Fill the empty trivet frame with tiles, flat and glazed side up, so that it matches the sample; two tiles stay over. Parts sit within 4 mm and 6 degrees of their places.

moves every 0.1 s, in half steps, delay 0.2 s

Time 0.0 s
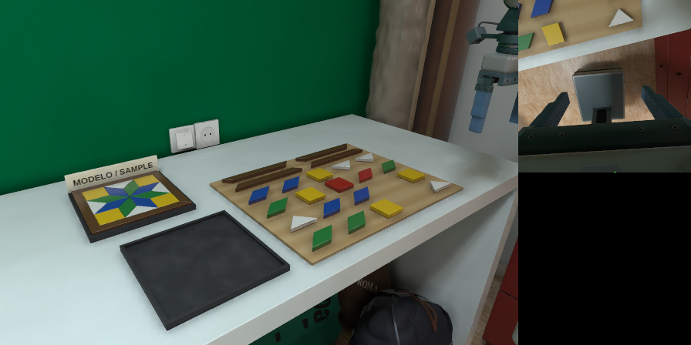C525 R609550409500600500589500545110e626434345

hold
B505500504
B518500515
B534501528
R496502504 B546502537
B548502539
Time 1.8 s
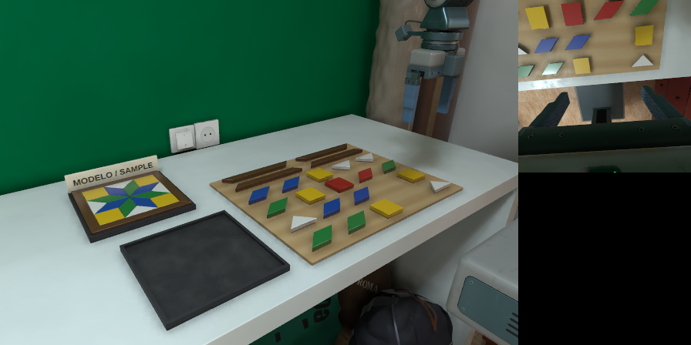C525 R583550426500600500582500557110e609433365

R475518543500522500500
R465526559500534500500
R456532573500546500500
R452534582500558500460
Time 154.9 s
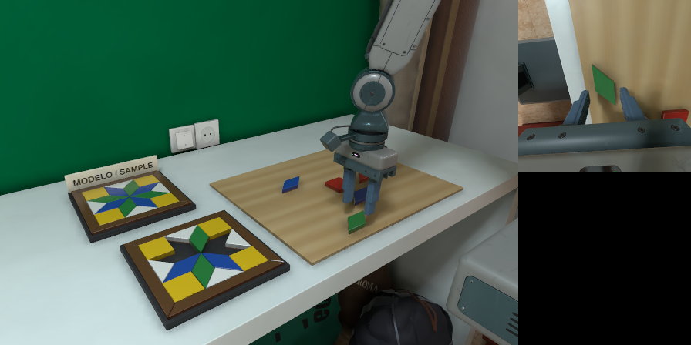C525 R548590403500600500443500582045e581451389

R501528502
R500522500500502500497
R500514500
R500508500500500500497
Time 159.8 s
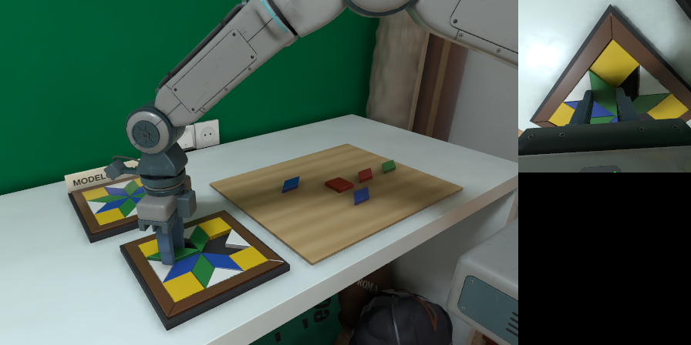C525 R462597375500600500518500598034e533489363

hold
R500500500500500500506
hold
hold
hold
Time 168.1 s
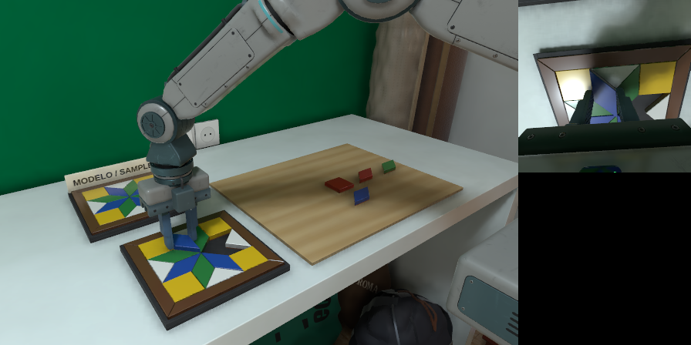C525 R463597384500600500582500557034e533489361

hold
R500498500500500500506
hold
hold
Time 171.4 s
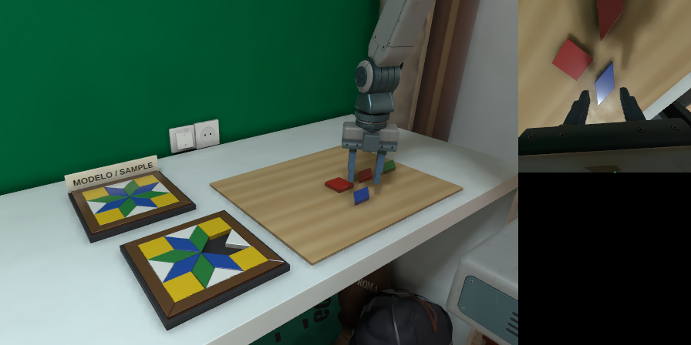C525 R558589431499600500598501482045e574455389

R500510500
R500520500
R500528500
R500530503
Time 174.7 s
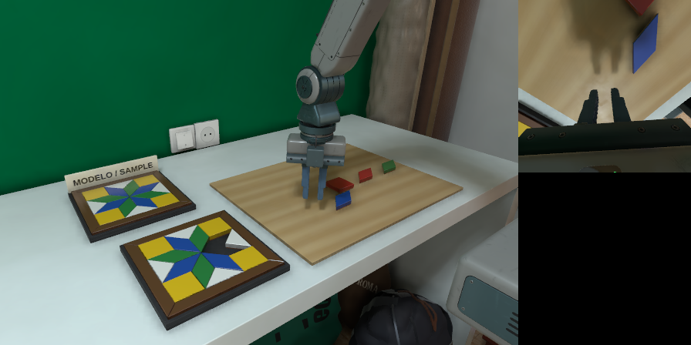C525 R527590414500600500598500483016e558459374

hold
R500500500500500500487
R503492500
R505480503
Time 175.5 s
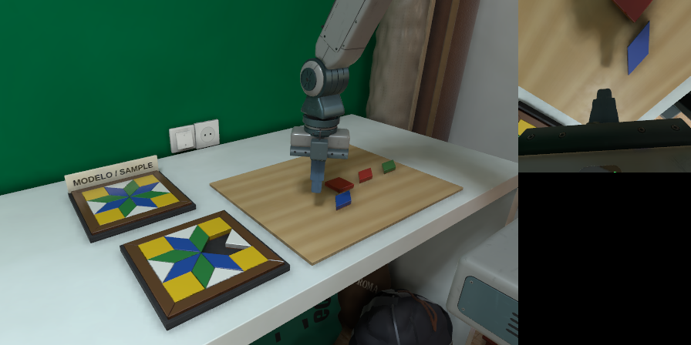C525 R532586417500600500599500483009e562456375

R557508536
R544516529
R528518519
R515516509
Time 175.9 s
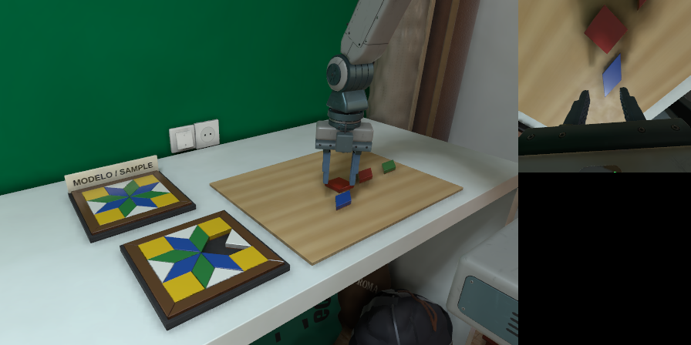C525 R544587425500600500599500485045e568455382

R504510502500498500500
R500504500
hold
hold
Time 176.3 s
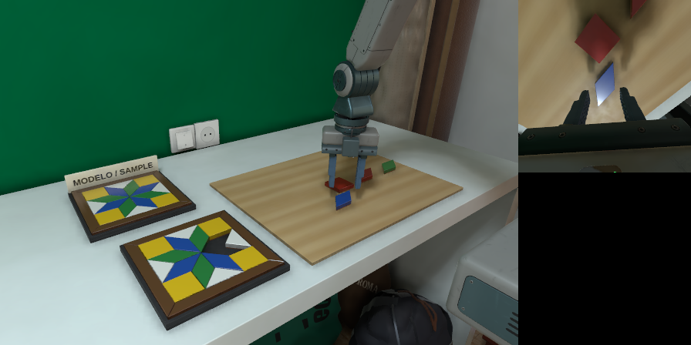C525 R546590426500600500599500486045e568457385

R500508500
R502518499
R503526500
R501530502
R500526500
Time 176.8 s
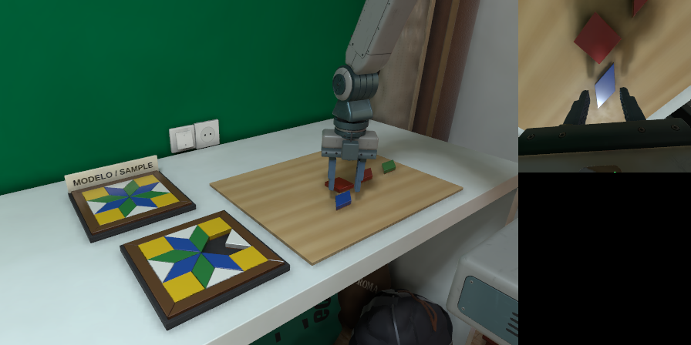C525 R546593426500600500599500486045e567459386

R500522500500502500497
R500514500
R500508500500500500497
hold
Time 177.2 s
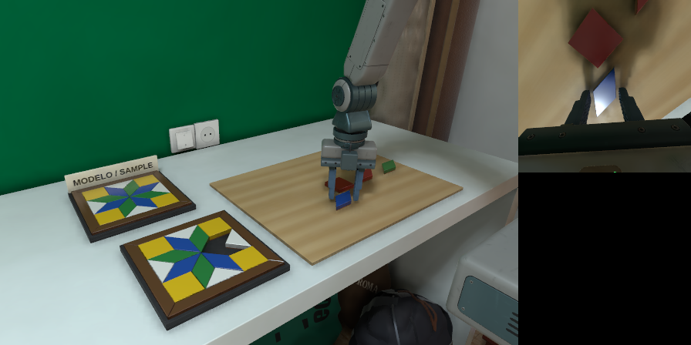C525 R546598426500600500599500485042e565462389

R502500499500500500497
hold
R500500500500500500497
hold
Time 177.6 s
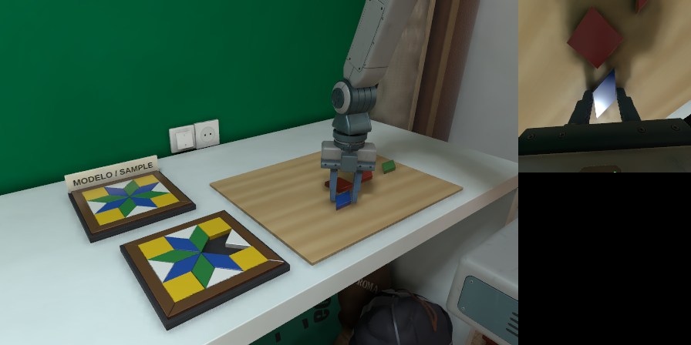C525 R546598426500600500599500485036e565462389

R501500502500500500497
hold
hold
R500500500
hold
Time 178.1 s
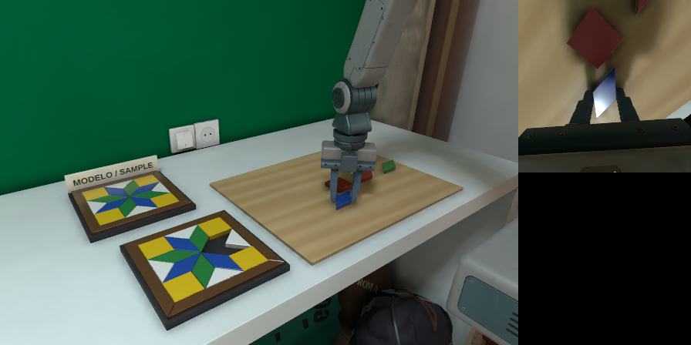C525 R546598426500600500599500485034e565462389

hold
R500488500
R495476497
R476466486
R452462472
R426472459
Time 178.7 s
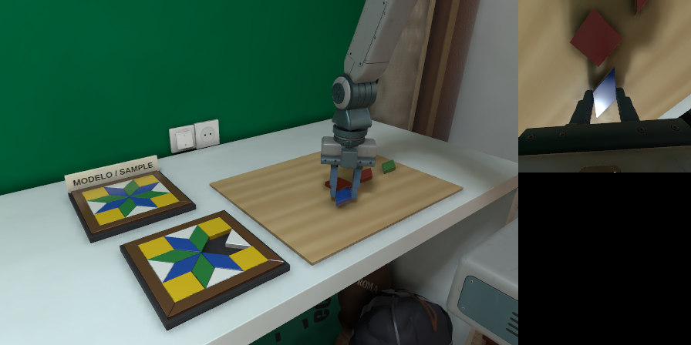C525 R544594425500600500599500485034e565459386

R412486450500502500500
R404496444
R404498444500502500500
R404498444
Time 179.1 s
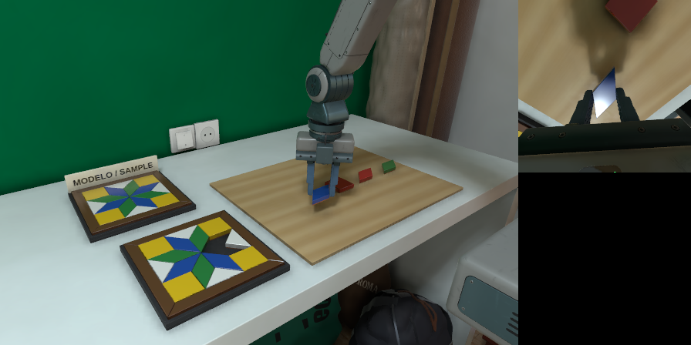C525 R527590415500600500599500484034e558460375

R402500445500502500500
R402500445
R405500445500502500500
R410500449
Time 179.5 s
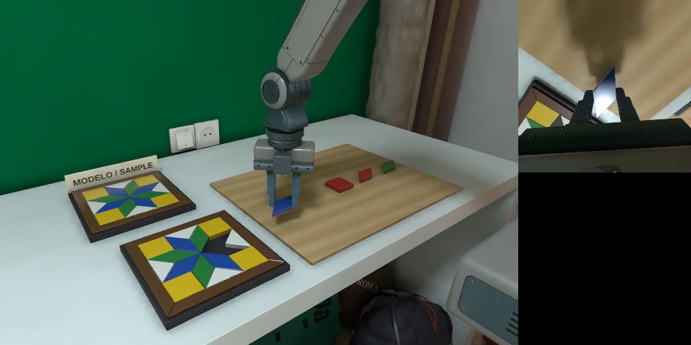C525 R506590403501600500599499483034e549465364

R416502452
R426504459
R438506465500502503500
R452510472
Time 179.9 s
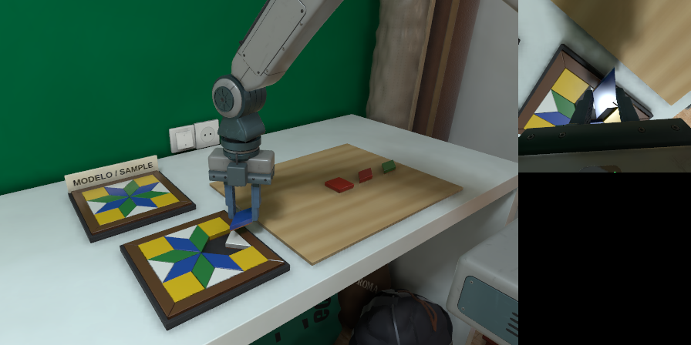C525 R488590392501600500598499482034e542472357

R464514477
R477514487
R491510495
R497504500
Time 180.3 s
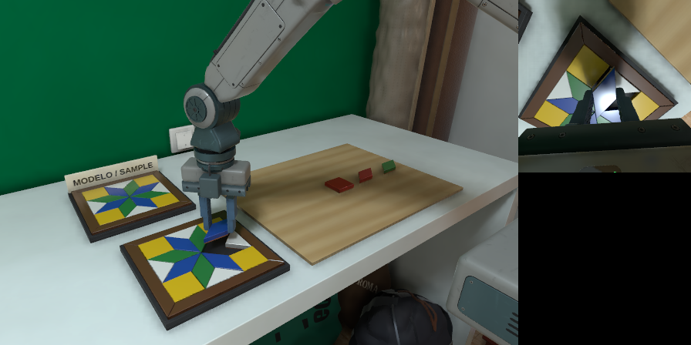C525 R480593387500600500598500481034e538476355

hold
R500500500
hold
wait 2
R501502502500498500500
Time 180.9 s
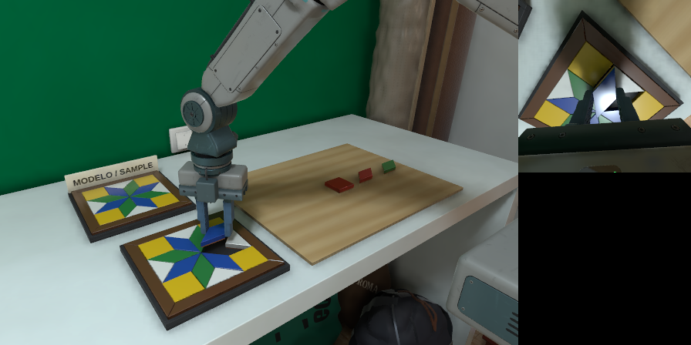C525 R479594387500600500598500481034e538478355

R501506502
R500508500
R500510500
R500510500
R500510500
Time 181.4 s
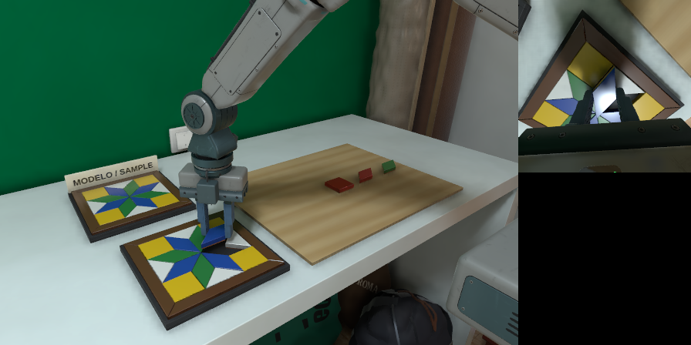C525 R479595387500600500598500482034e537479355

R500508500
hold
R501502502
hold
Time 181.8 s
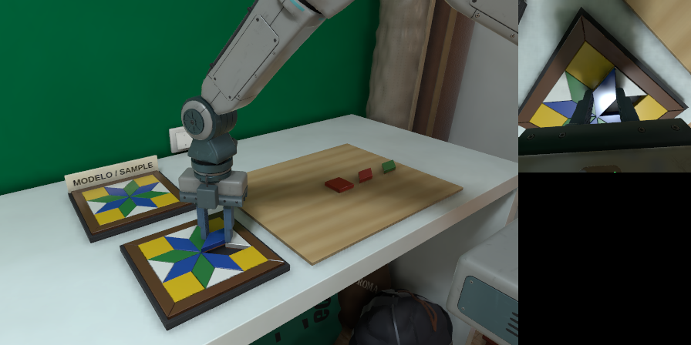C525 R479597387500600500598500482034e536480355

hold
hold
R500500500500498500506
hold
hold
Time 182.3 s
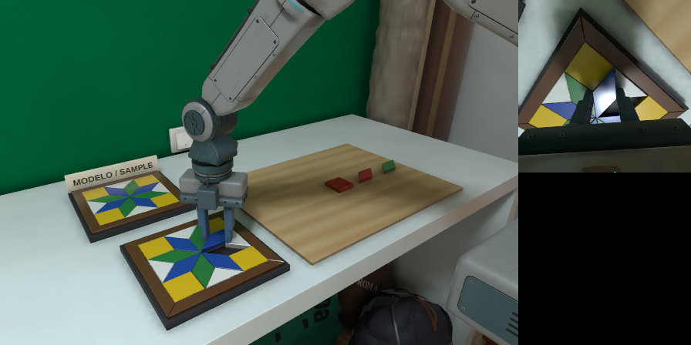C525 R480597387500600500598500482034e536480355

hold
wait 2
R500486500
R504470502
R522452515
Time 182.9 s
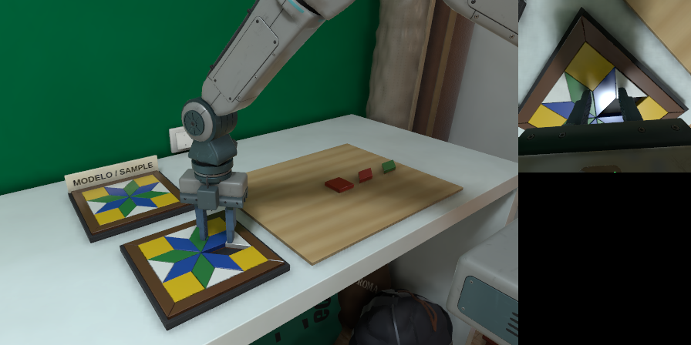C525 R479597387500600500599500483040e537479355

R546444535
R573456559
R597478576
R609492585
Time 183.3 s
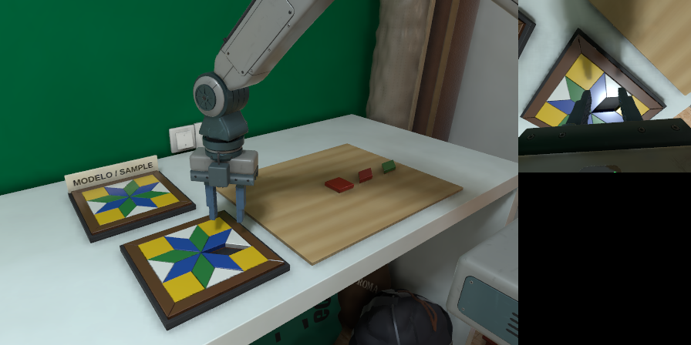C525 R488587394499600500599501483040e544470358

R611496585499500498505
R610500583
R609502585
R610500586e541484552
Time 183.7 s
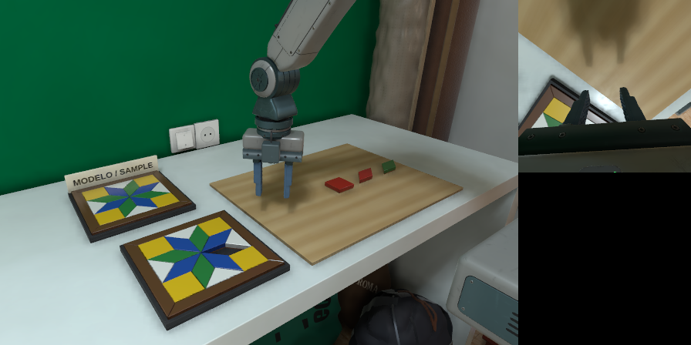C525 R512586413500600500599500483045e553462370

R610500586
R609498585
R610498586
R611500585
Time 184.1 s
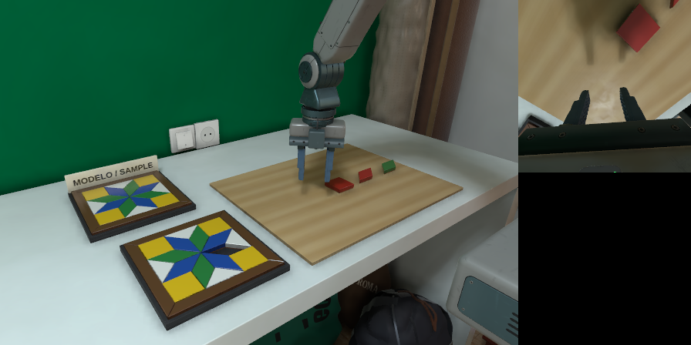C525 R532586429500600500599500483045e560460379

R610500583
R609500585
R607500583
R600502577
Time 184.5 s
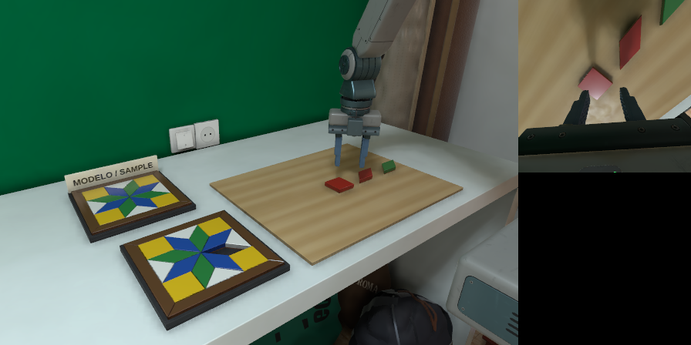C525 R555585447500600500599500483045e572459392

R590502571
R577504561
R567506552
R551510538
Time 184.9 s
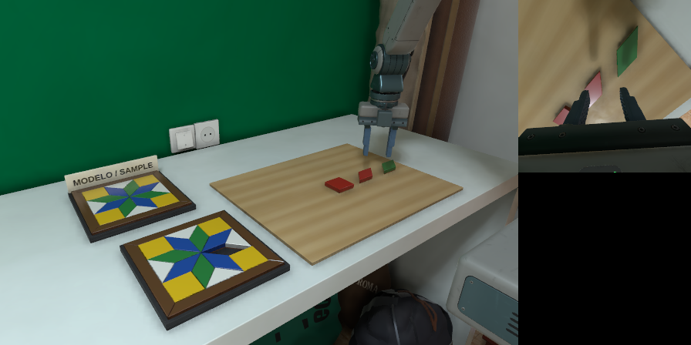C525 R576586464500600500599500483045e583462404

R539514530
R522516518
R510512510
R504508502
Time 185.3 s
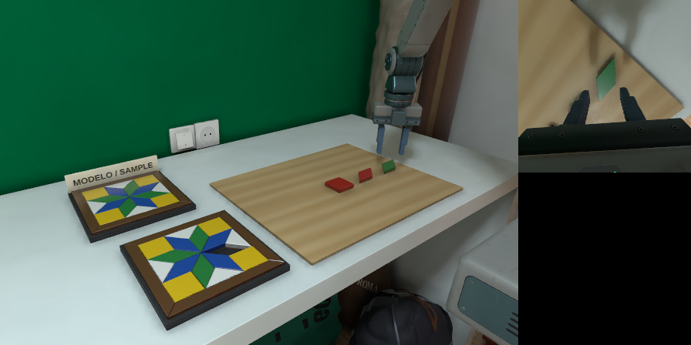C525 R586588472500600500599500483045e589466411

hold
hold
hold
R498508501
R498516501
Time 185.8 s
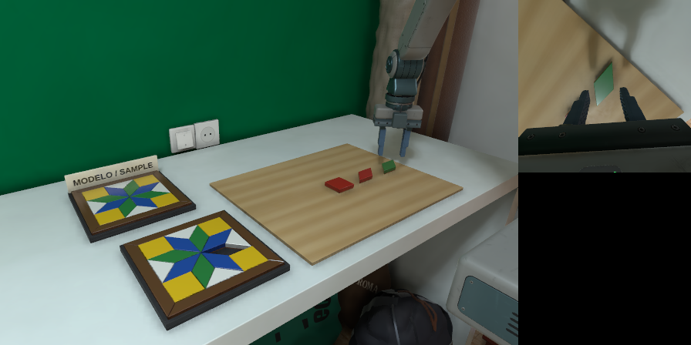C525 R587590472500600500599500483045e589467412

R498524501
R498528501
R498528501
R500522500500500500497
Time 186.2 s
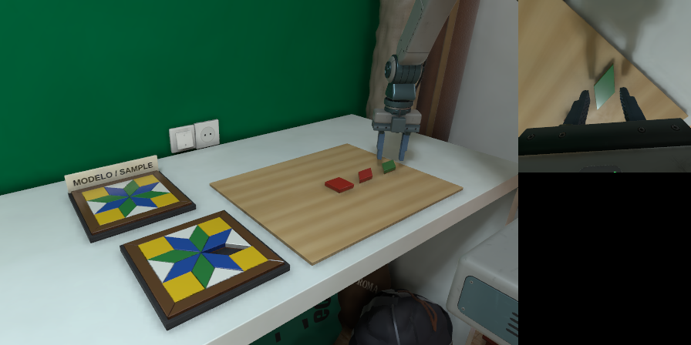C525 R587595472500600500599500483045e589470415

R500514500
R500508500500500500497
hold
R500500500500500500497
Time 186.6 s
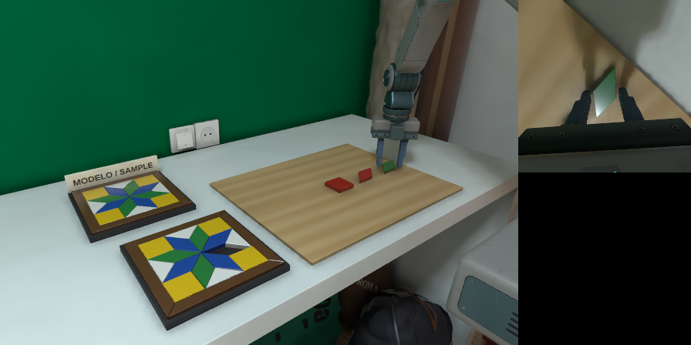C525 R587598473500600500599500483039e588472416

hold
R500500500500500500497
hold
R500500500500500500497
R500498500
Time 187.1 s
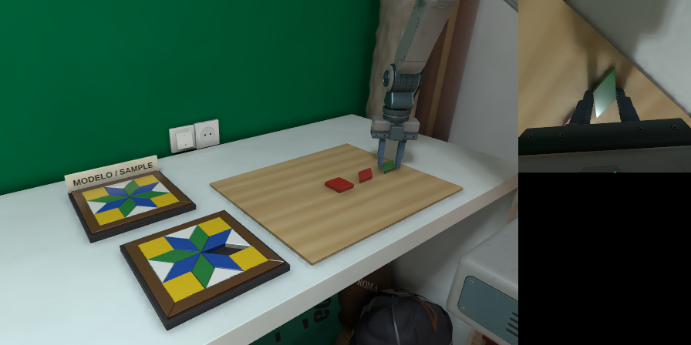C525 R587598473500600500599500483034e588472416

R499486498
R495474494
R474464477501502502500
R449462456500506500500
R428474435500512500500
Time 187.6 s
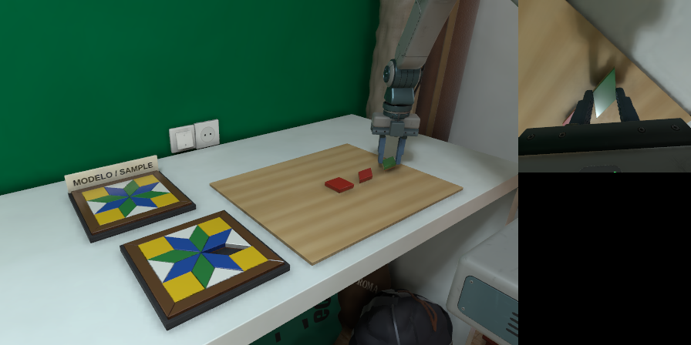C525 R585593471500600500598500482034e588468413

R416488424500516500500
R412496422500520500500
R411498420500522500500
R411500420500524500500
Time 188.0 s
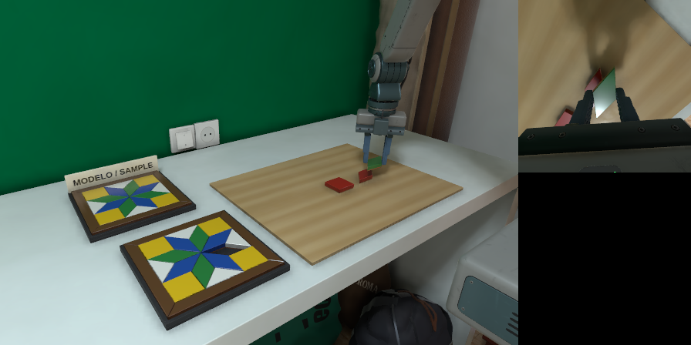C525 R568590455500600500596500471034e578462401

R412500419500526500500
R411500420500528500500
R411500420500528500500
R411500420498528501500
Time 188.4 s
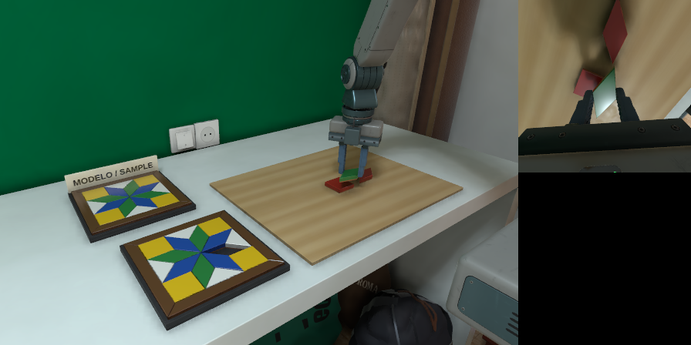C525 R548590438500600500588500453034e566461388

R411500420498528501500
R411500420500528500500
R411500420500526500500
R411500420500524500500
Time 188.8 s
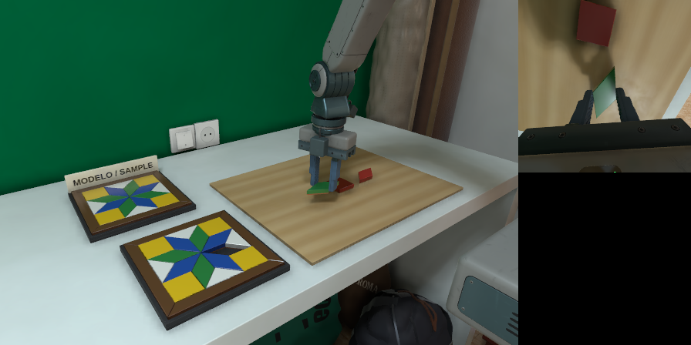C525 R529590421500600500577500436034e555462374

R411498420500524500500
R411500420500522500500e462522423
R411500420501520502500
R413500423501514502500
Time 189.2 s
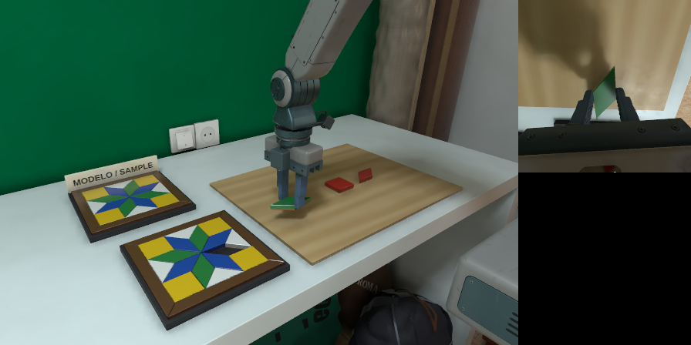C525 R510590403500600500564500423034e547465358

R419500427500510500500
R429504437
R438506445
R452510456
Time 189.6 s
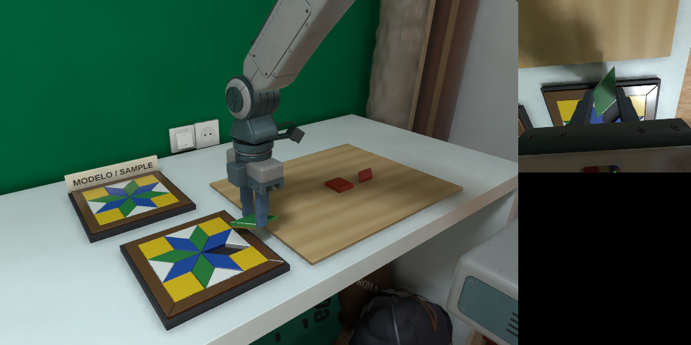C525 R493590388500600500558500418034e541471346

R464512467
R478514479
R490512490
hold
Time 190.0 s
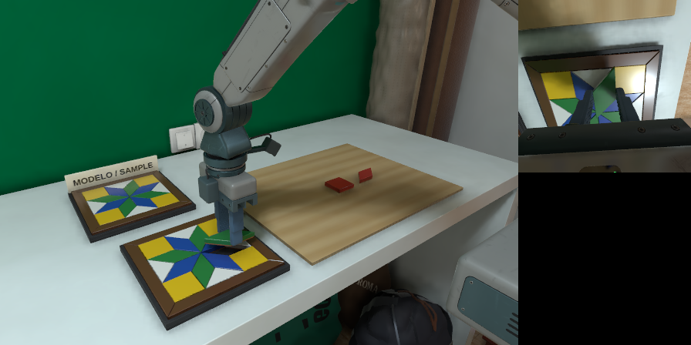C525 R485592380500600500558500418034e538475342

hold
hold
hold
hold
R500502500500502500500
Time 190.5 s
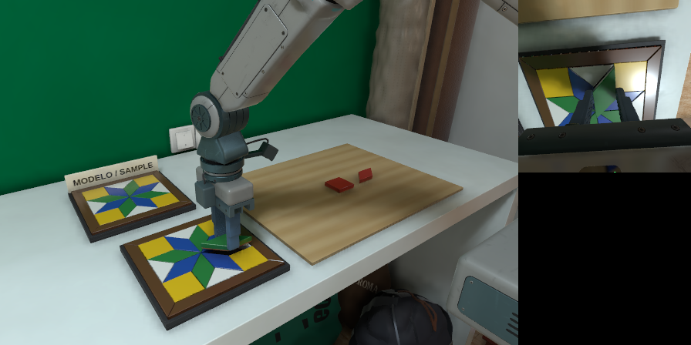C525 R485594380500600500558500418034e538476341

R501506502
R501510502
R501510502
R500510500
R500510500
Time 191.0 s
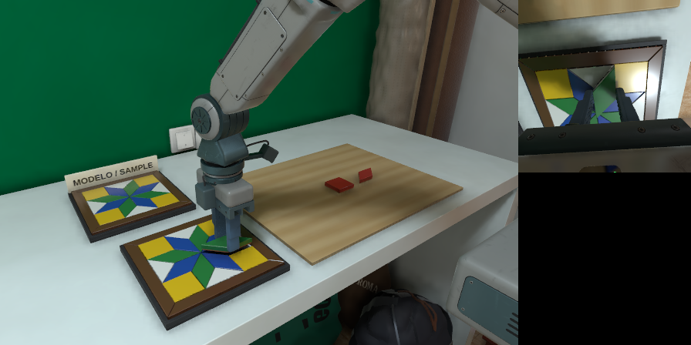C525 R485595380500600500557500418034e537478342

R500510500
R500508500
hold
hold
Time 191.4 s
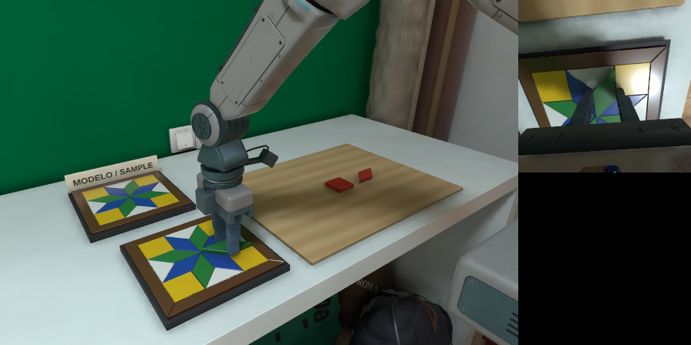C525 R485597380500600500557500418034e536479342

hold
R500500500500500500506
hold
hold
hold
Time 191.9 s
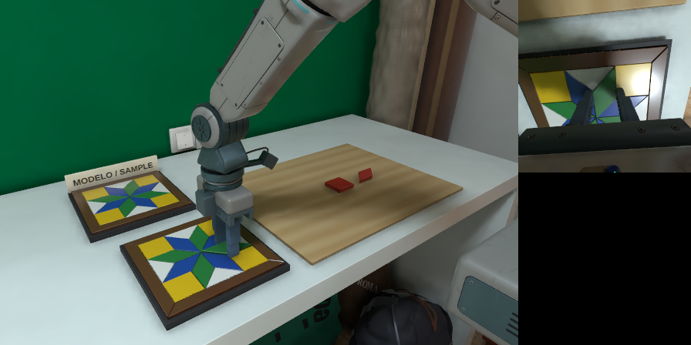C525 R485598380500600500557500418040e536479342

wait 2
R501488502
R500474500
R499448498
R493426495
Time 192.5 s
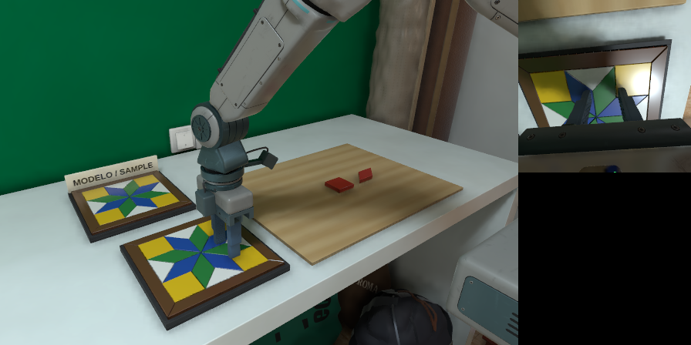C525 R485596380500600500557500418040e537477342

R476408489
R458404482500500500540
R444414475500500500540
R439428472500500500540
